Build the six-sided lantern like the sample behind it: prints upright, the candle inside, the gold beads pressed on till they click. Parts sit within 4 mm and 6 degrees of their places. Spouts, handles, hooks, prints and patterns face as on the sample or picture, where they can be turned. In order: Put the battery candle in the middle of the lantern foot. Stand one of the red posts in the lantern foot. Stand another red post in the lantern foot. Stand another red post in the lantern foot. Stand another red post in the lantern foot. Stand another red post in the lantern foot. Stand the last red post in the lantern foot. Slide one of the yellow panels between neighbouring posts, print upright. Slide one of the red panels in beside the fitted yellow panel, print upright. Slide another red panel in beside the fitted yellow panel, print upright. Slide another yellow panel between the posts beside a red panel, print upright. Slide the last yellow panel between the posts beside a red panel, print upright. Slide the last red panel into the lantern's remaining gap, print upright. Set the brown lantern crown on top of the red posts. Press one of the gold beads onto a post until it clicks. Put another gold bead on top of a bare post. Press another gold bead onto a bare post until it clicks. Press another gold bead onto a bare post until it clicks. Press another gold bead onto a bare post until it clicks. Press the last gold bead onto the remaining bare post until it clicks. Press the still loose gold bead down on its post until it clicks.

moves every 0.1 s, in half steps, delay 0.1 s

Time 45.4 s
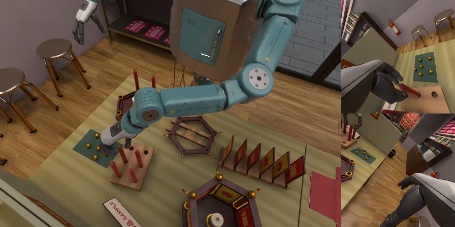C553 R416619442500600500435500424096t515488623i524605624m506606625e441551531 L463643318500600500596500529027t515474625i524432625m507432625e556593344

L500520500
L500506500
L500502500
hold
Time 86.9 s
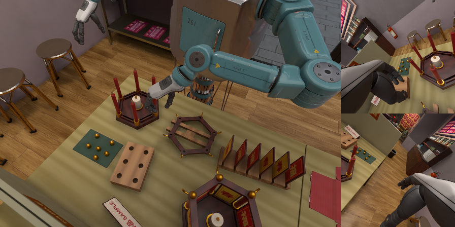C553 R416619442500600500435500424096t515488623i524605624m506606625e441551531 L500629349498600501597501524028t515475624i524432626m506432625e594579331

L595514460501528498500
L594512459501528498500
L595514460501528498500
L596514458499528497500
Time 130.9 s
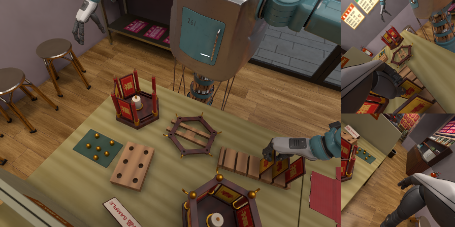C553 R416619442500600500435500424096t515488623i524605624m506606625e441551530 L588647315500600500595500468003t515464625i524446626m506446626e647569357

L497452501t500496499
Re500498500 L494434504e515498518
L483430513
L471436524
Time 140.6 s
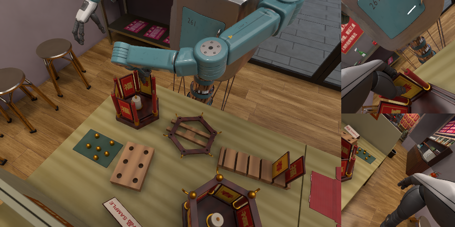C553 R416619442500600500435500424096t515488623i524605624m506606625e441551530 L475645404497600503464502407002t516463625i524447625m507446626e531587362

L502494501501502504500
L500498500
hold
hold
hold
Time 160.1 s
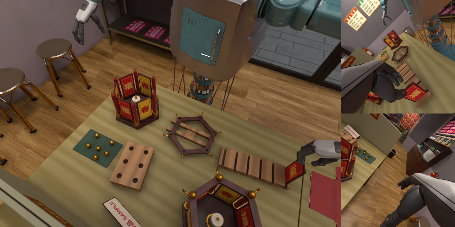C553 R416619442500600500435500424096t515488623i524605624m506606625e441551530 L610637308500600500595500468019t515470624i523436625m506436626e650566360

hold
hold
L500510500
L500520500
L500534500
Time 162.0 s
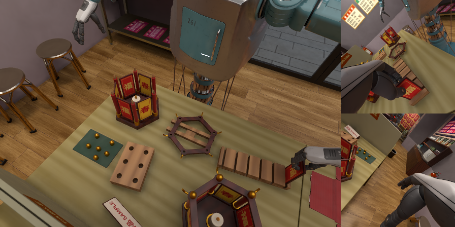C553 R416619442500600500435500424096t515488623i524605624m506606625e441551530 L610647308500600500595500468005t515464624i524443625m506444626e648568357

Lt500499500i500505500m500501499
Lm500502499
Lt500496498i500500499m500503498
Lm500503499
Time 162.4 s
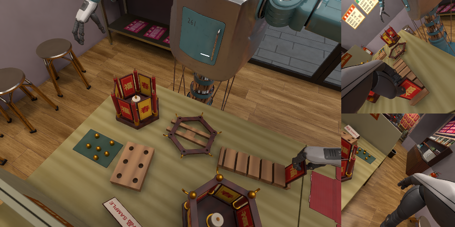C553 R416619442500600500435500424096t515488623i524605624m506606625e441551530 L610647308500600500595500468003t515464625i524446626m506446626e648568357

L500492500t500496499
L500474500
L497452501
L492434504
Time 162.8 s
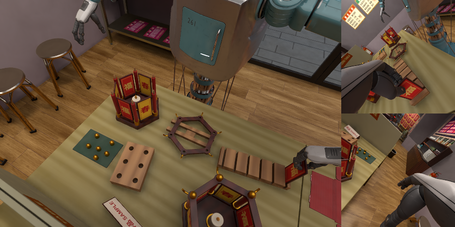C553 R416619442500600500435500424096t515488623i524605624m506606625e441551530 L610643308500600500595499468002t515463625i524445625m507446626e649566359

L478428510500498500500
L456430517502496501500
L432444526502494501500
L413460534500492500500
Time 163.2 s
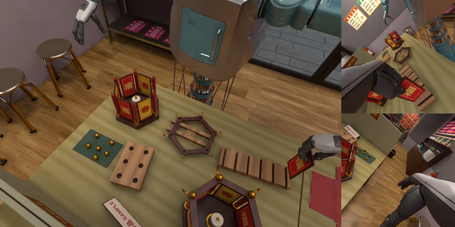C553 R416619442500600500435500424096t515488623i524605624m506606625e441551530 L603628310500600500595500470002t515463625i524445625m507447626e652563363

L401470539500492500500
L398474540500492500500
L398476540501492503500
L398476540501492503500
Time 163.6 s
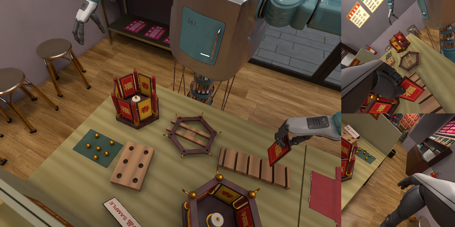C553 R416619442500600500435500424096t515488623i524605624m506606625e441551530 L582622318501600499597499475002t515463625i524445625m507447626e650563361

L398476542499490502500
L399474545500490500500
L400474547502492501500
L401474550501492503500
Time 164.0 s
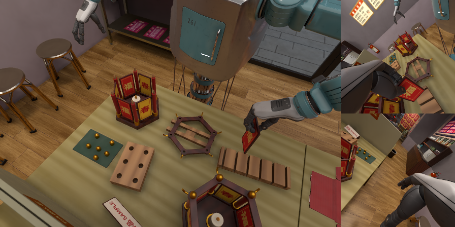C553 R416619442500600500435500424096t515488623i524605624m506606625e441551530 L560616327501600500598499482002t515463625i524445625m507447626e644567353

L405476553499490502500
L407476558500490500500
L408474560502492501500e434514451
L410474563501492503500
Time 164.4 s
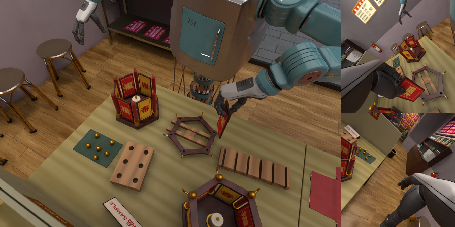C553 R416619442500600500435500424096t515488623i524605624m506606625e441551530 L540611339501600500599499488002t515463625i524445625m507447626e631571343

L413474566500490500500
L416476569500490500500
L417476572501490503500
L419476574502492501500
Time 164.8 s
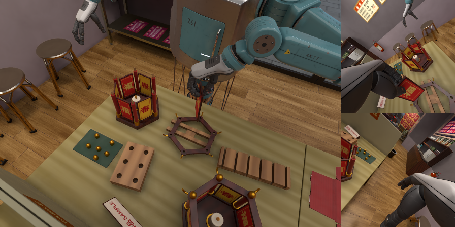C553 R416619442500600500435500424096t515488623i524605624m506606625e441551530 L521606353501600499600499494002t515463625i524445625m507447626e610573333

L420476577502492501500
L420474577500490500500e377480489
L422474577500490500500
L422474577499492502500
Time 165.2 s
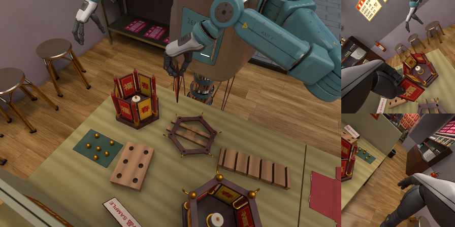C553 R416619442500600500435500424096t515488623i524605624m506606625e441551530 L504600369501600500600499501002t515463625i524445625m507447626e583569331

L425486574499492502500
L431502568500492500500
L450518551502494501500
L474532527
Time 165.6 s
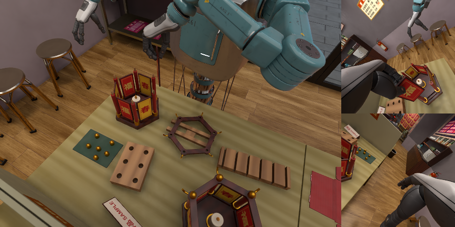C553 R416619442500600500435500424096t515488623i524605624m506606625e441551530 L488599385501600500600499507002t515463625i524445625m507447626e561568336

L493532508
L500516500
hold
L500502500
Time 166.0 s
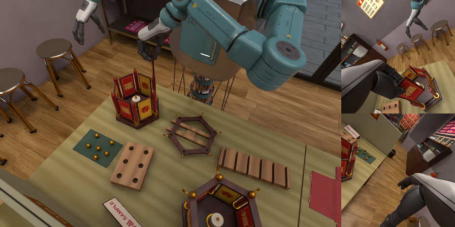C553 R416619442500600500435500424096t515488623i524605624m506606625e441551530 L486604386500600500600500508002t515463625i524445625m507447626e561570336

hold
hold
hold
L499506502496510501500
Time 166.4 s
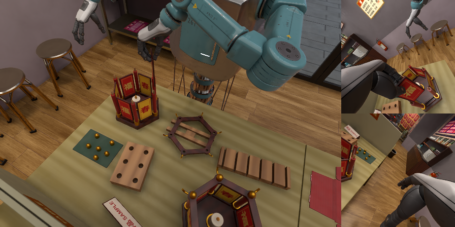C553 R416619442500600500435500424096t515488623i524605624m506606625e441551530 L486604387500600500600500507002t515463625i524445625m507447626e561571336

L500518506491518501500
L501540504494516500500
L499560502e507530498
L500574500500502500500e508538501
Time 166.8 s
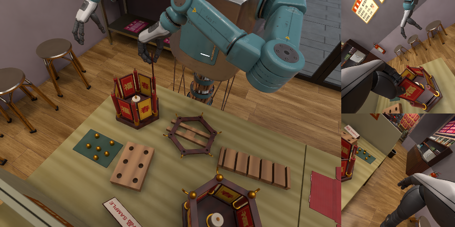C553 R416619442500600500435500424096t515488623i524605624m506606625e441551530 L486610387500600496600500498002t515463625i524445625m507447626e561575336

L500578500e509544503
L500578500e511546504
L500578500
L500570500
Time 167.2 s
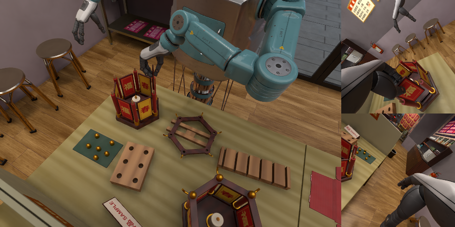C553 R416619442500600500435500424096t515488623i524605624m506606625e441551530 L486627387500600496600500497002t515463625i524445625m507447626e563584337

L500558500
L500538500
L502520501
L500506500
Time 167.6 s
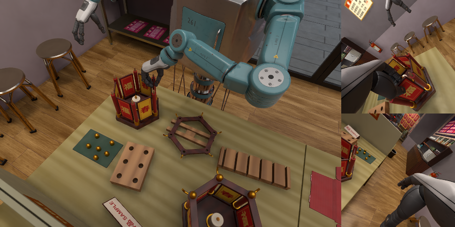C553 R416619442500600500435500424096t515488623i524605624m506606625e441551530 L486637387500600496600500497002t515463625i524445625m507447626e565590338

hold
hold
hold
hold
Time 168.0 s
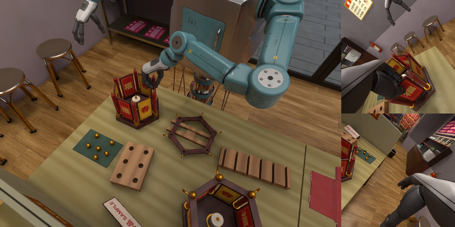C553 R416619442500600500435500424096t515488623i524605624m506606625e441551530 L486638387500600496600500497002t515463625i524445625m507447626e565590338

L497504501
L496506501
L497510501
L500510500
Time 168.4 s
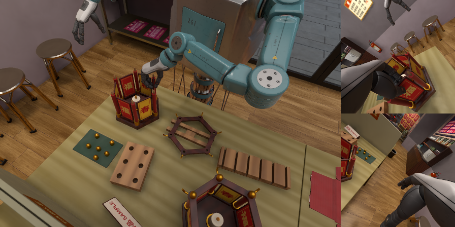C553 R416619442500600500435500424096t515488623i524605624m506606625e441551530 L485639387500600496600500497002t515463625i524445625m507447626e564591339

L501512498
L501514496501498503500
L501516496501496503500
L503516497504494501500
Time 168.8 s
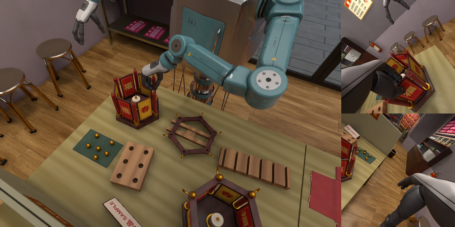C553 R416619442500600500435500424096t515488623i524605624m506606625e441551530 L486642387499600497600501498002t515463625i524445625m507447626e566593339

L501510496
L501504498
hold
hold
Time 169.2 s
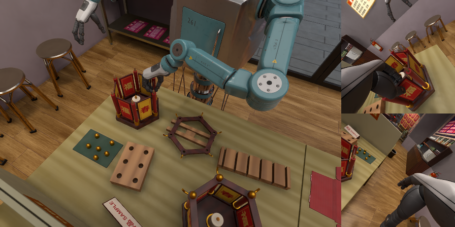C553 R416619442500600500435500424096t515488623i524605624m506606625e441551530 L486643387499600498600501501002t515463625i524445625m507447626e566594339

hold
Lt500498500m500501500
Lt500501500i500501500m500501500
L500498500i500499500m500499500
Lt500502500i500498500m500498500
Lt500502500i500497500m500497500
L500498500t500503500i500496500m500497500
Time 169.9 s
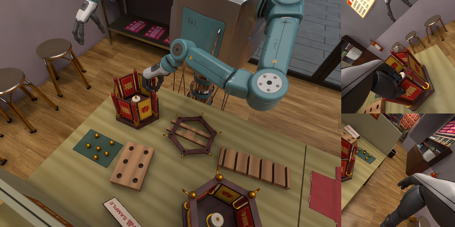C553 R416619442500600500435500424096t515488623i524605624m506606625e441551530 L486643387499600498600501501006t515465625i524443625m507445626e566594339

L500486500t500505499i500494500m500491499
L500472500m500493499
L500454500t500502500e492468491
L500438500
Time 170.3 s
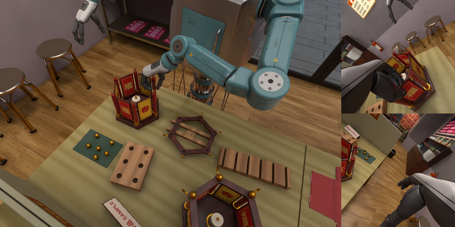C553 R416619442500600500435500424096t515488623i524605624m506606625e441551530 L486637387499600498600501500017t515470624i524437625m507437625e566590338

L500426500
L500424500
L500438500
L500460500
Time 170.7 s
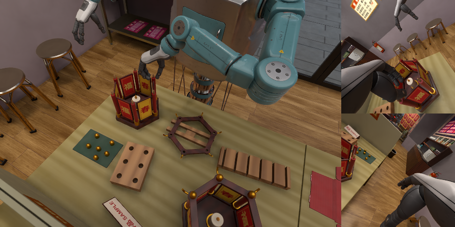C553 R416619442500600500435500424096t515488623i524605624m506606625e441551530 L486622387499600498600501501017t515469625i524437625m507437625e564582337

L500480500
hold
hold
hold
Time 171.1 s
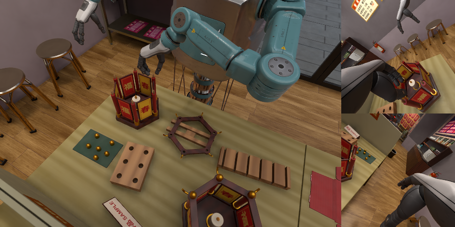C553 R416619442500600500435500424096t515488623i524605624m506606625e441551530 L486620387499600498600501500017t515469625i524437625m507437625e563580336

B500500501
B500500506
B500500516
B500500528
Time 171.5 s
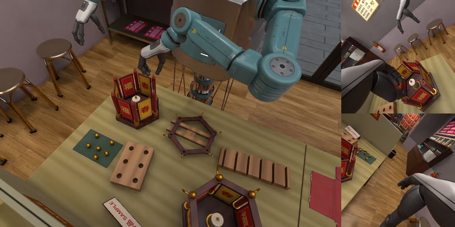C553 R416619439500600500437500423096t515488623i524605624m506606625e439551528 L487620385499600498600501503017t515469625i524437625m507437625e566580337

B500500539
B500500549
B500500557
B500499564
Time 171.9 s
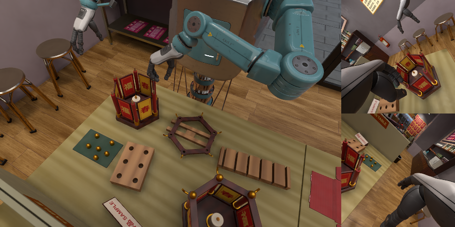C553 R420619419500600500448500414096t515488623i524605624m506606625e430551511 L498620376499600498599501517017t515469625i524437625m507437625e583580340

B500499570
B500500574
B500500576
B500500576
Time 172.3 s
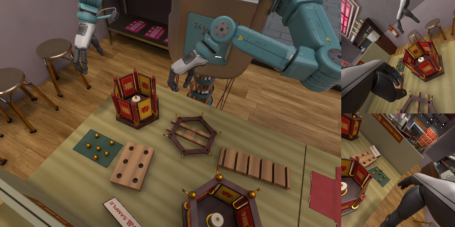C553 R432619390500600500469500405096t515488623i524605624m506606625e421551482 L517620366499600498592501539017t515469625i524437625m507437625e608580349

B500500575
B500500572
B500500567
B500500560
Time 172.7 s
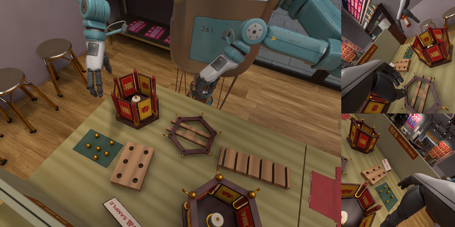C553 R449619365500600500491500400096t515488623i524605624m506606625e418551452 L538620360500600498581501558017t515469625i524437625m507437625e631580364

B500500552
B500500543
B500500533
B500500522
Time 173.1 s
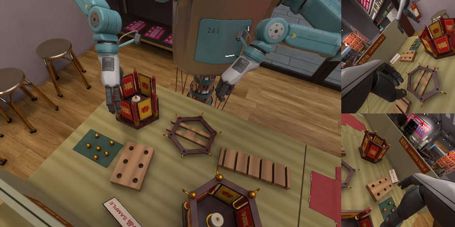C553 R463619352500600500504500400096t515488623i524605624m506606625e420551433 L552620359500600498573501569017t515469625i524437625m507437625e642580376

B500500510
hold
hold
R509506499500488500500t500503501i500493501m500496500 L496516501500502500500t500504500i500496500m500496500 B500500500
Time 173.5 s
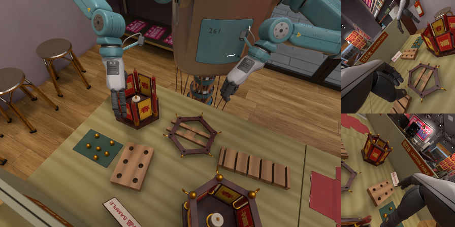C553 R464619350500600500506500400096t515488623i524605624m506606625e421551431 L553620359500600498571501570017t515469625i524437625m507437625e644580377

R518514496500476500500t500509501i500487501m500491500 L491538501500504500500t500507500i500493500m500493500
R525520494500468500500t500511501i500486500m500488500 L486566504500508500500
R528520492500464500500t500512500i500489500m500488500 L480588504502510501500
R528520492500462500500t500511500i500488500m500488500 L477600505502512501500
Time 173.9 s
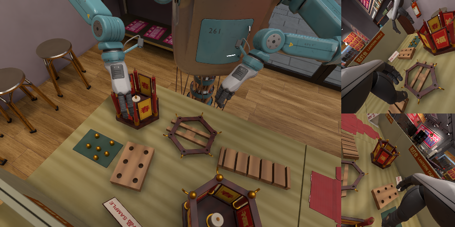C553 R469623349500600500528500404077t515500624i524590625m506594625e420557428 L550633360500600499575501566030t515476625i524430625m507430625e642588379

R530522493500462500500t500512500i500487500m500488500 L477602507502512501500e482552511
R530522493500462500500t500513500i500488500m500488500 L477602507500512500500e480546510
R527522494500462500500t500512500i500489500m500488500 L477596505500512500500
R528520492500462500500t500510500i500495500m500488500 L482574504502510501500
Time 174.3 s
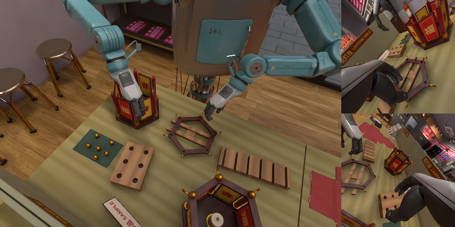C553 R476627348500600500553500415047t515514624i524575625m506579625e420575426 L545654361500600500581500559031t515476624i524430625m507430625e638599381

R530522493500462500500t500509500i500496500m500495500 L491548503500506500500
R530522493500462500500t500503500m500495500 L495522503
R530522493500462500500t500503500 L497508501
R530520493500462500500t500502499i500498499m500497499
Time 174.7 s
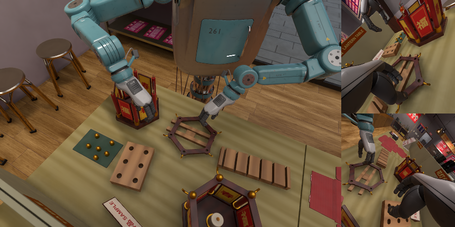C553 R482632346500600500575500434034t515521625i524571625m506571625e424591420 L543661362500600500582500557031t515476624i524430625m507430625e636602382

R528520492500462500500t501510498i499494499m500495498
R528522492498462499500t500501500i500500501m501500500
R529522495498464499500i500502501m500501501
R529522495500464500500
